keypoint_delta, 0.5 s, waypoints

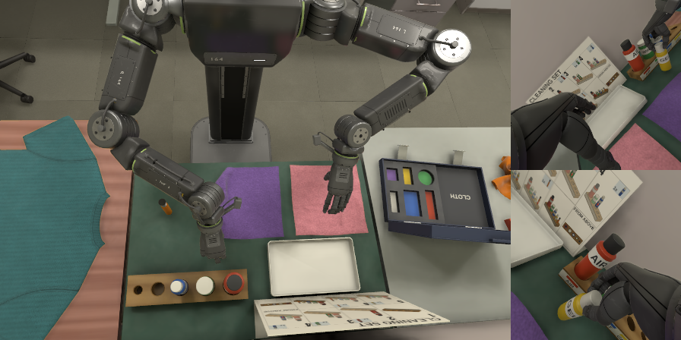R -19 912 115, 0 100 0, 18 1 -98, 16, tips 13 23 105, 21 52 105, 6 51 106, -8 34 49, -18 34 44. L 279 823 258, -1 100 -10, 9 10 99, 81, tips 13 10 103, 18 -89 104, 3 -90 105, -11 -90 102, -24 -88 86. Base. Camera 1814, 9 93 36, 100 -9 0

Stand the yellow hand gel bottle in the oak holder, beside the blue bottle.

R412445480502499485496499514t502522492i497488496m499489496r499502499l500501499 L499500500501500500501500500 B500500500
